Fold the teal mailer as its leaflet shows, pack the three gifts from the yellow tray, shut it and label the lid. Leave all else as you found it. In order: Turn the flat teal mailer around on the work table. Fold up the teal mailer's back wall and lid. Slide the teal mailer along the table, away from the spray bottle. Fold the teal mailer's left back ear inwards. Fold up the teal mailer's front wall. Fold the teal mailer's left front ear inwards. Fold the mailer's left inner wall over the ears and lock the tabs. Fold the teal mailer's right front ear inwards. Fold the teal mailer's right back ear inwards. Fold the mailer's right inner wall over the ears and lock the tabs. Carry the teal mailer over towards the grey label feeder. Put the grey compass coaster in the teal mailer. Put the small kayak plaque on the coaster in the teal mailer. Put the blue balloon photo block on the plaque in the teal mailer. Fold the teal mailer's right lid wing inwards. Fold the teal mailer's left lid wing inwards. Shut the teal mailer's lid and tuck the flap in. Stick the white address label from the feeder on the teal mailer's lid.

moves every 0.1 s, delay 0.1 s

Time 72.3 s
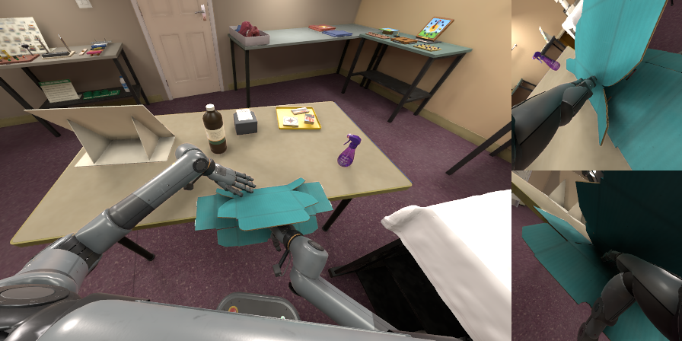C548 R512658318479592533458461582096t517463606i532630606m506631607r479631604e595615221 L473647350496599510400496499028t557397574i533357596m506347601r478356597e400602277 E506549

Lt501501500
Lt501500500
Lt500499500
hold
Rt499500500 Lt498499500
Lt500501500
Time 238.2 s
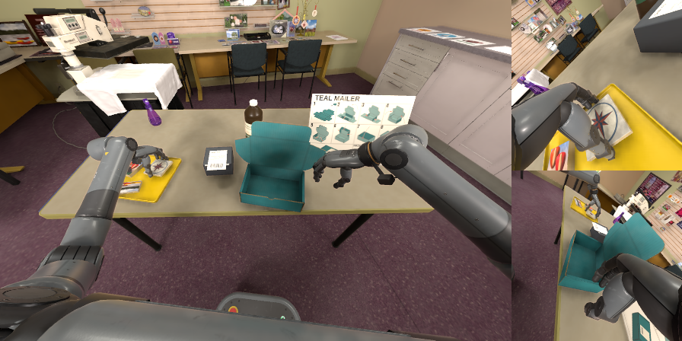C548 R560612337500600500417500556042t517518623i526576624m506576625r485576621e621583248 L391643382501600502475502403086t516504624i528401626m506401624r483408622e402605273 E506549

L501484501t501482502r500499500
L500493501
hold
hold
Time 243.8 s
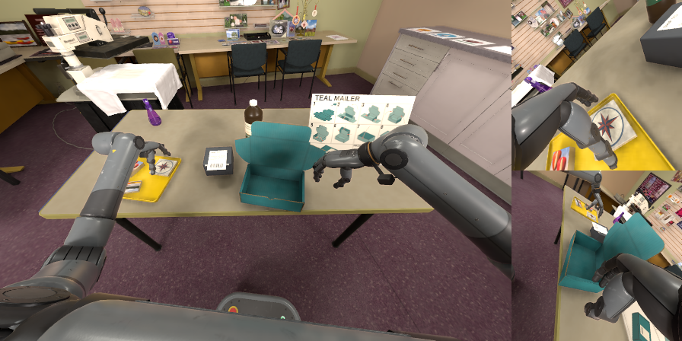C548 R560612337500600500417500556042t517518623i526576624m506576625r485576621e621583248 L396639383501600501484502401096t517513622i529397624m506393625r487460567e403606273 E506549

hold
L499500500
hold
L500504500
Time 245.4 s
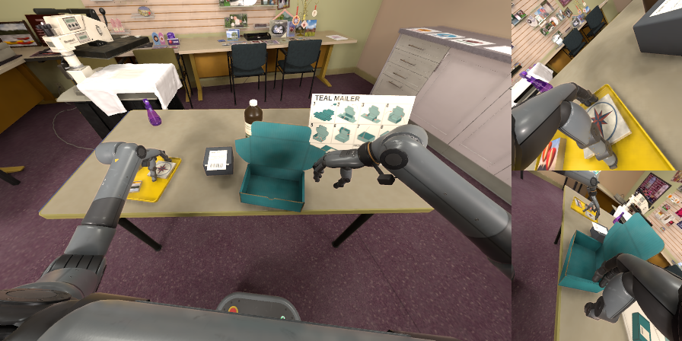C548 R560612337500600500417500556042t517518623i526576624m506576625r485576621e621583248 L395646380501600502484502401096t517513622i529395624m506393624r487460567e403608269 E506549

Lt500492502i500504501m500505500
L500499501m500505500
Li500505501m500505500
L501500501t500496500i499506500m500505500
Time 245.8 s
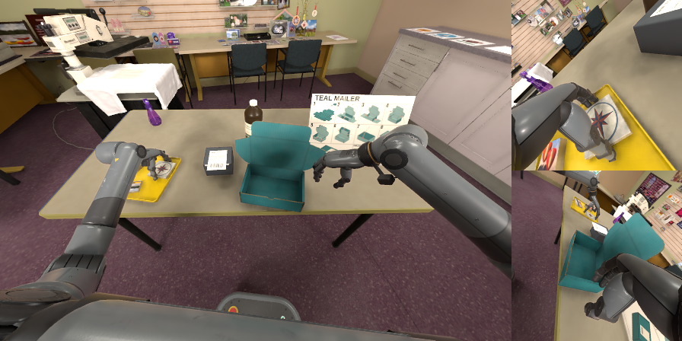C548 R560612337500600500417500556042t517518623i526576624m506576625r485576621e621583248 L395646380501600502484502401091t517505624i529398625m506397624r487460567e403608270 E506549

L501500502t500496500m500505500
Lt500497500i500501500m500502500
L500499501t500484503i500505502m500506501r500500498
Lt501473502i499511503m500511501r500500497
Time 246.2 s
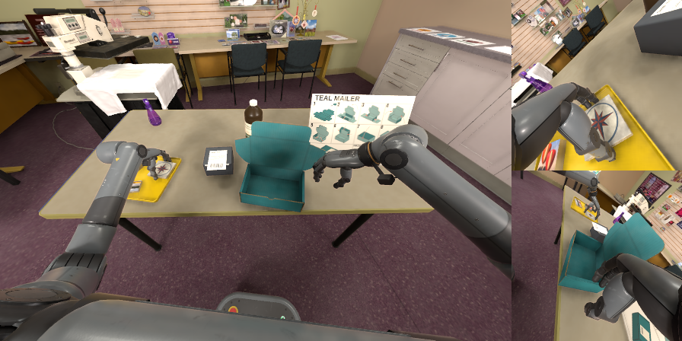C548 R560612337500600500417500556042t517518623i526576624m506576625r485576621e621583248 L395646381500600501484502401089t517505623i528400624m506400624r487460567e403608270 E506549

Lt501468501i499515502m500515500
L500500500i499515502m500516500r500500497
Li499516502r500500497
L500498500r500500497
L500496500r500500497
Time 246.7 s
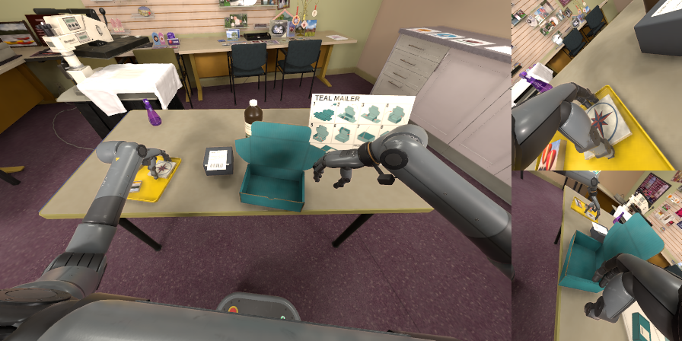C548 R560612337500600500417500556042t517518623i526576624m506576625r485576621e621583248 L395646381501600501484502401085t516502624i528401625m506400625r487460563e403608270 E506549

L500493500
L500491500r500500497
L500490500
L500490499
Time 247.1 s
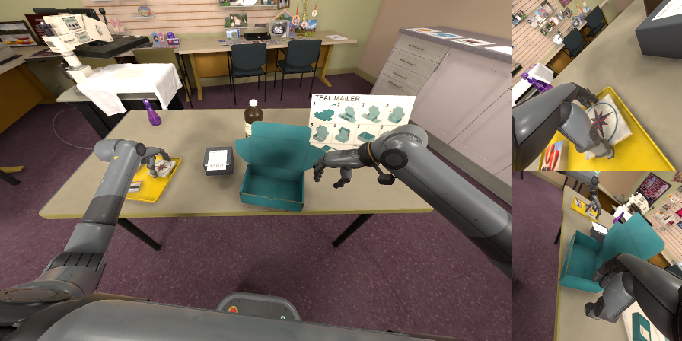C548 R560612337500600500417500556042t517518623i526576624m506576625r485576621e621583248 L395644381501600501484502401085t516502624i528401625m506400625r487460560e403608270 E506549

L500493499t503471500r500499498
hold
hold
L500488500r500498499
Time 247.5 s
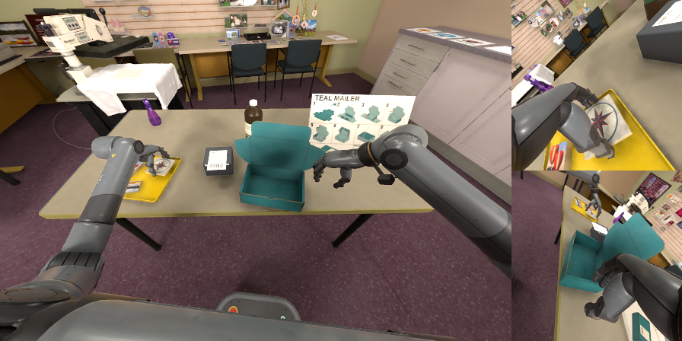C548 R560612337500600500417500556042t517518623i526576624m506576625r485576621e621583248 L395641381501600502483502401085t517502624i528401625m506400625r487459557e402607270 E506549

L500475500
L500464500
L500457499
L500451499
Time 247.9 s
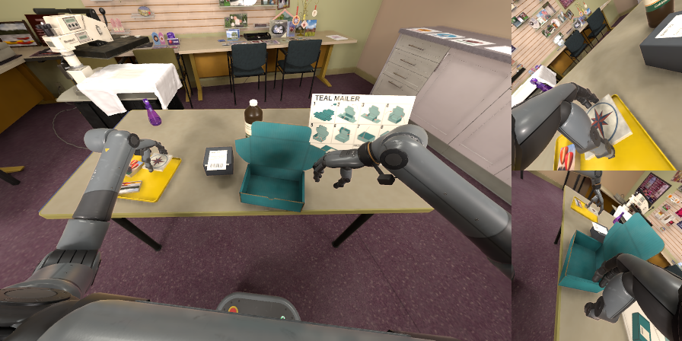C548 R560612337500600500417500556042t517518623i526576624m506576625r485576621e621583248 L395632381500600502484502401085t517502624i528401625m506400625r486457556e401605272 E506549

L500448499
L500447499
L500447499
L501447499
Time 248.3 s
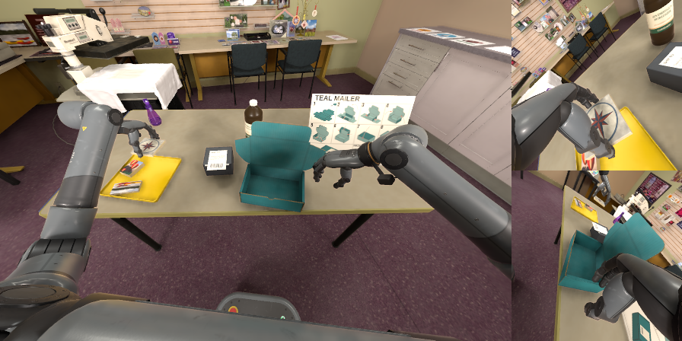C548 R560612337500600500417500556042t517518623i526576624m506576625r485576621e621583248 L395610381500600502484502401085t517502624i528401625m506400625r486457556e397598277 E506549

L500447499
L501446499500501500500
L505448499500502500500
L517455498500506500500
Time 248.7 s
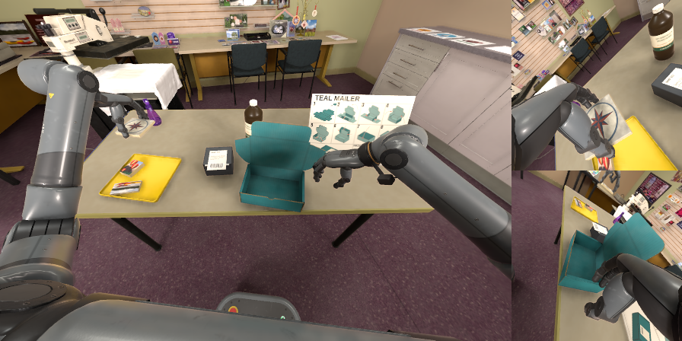C548 R560612337500600500417500556042t517518623i526576624m506576625r485576621e621583248 L395586381500600501483502401085t517502624i528401625m506400625r486457556e394589284 E506549

L531465497500512500500
L541479496500516500500
L547492496500517500500
L549498496500518500500
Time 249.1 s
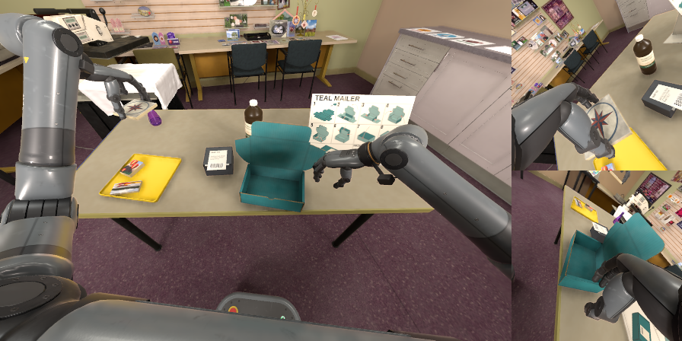C548 R560612337500600500417500556042t517518623i526576624m506576625r485576621e621583248 L407571379500600501468501405085t517502624i528401625m506400625r486457556e395582291 E506549

L550499495500519500500
L549499495500519499500e506498507
L549499496500518499500e505496507
L549500495500518500500
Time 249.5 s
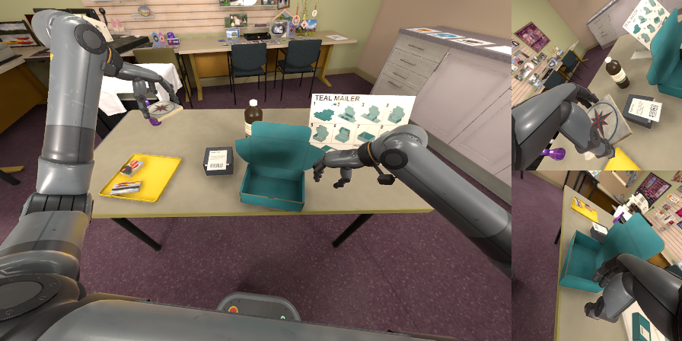C548 R560612337500600500417500556042t517518623i526576624m506576625r485576621e621583248 L429571377501600501442501418085t517502624i528401625m506400625r486457556e399582295 E506549

L549500495500519500500
L548499494500518499500
L547499491500518499500
L547499488500519500500e508492510
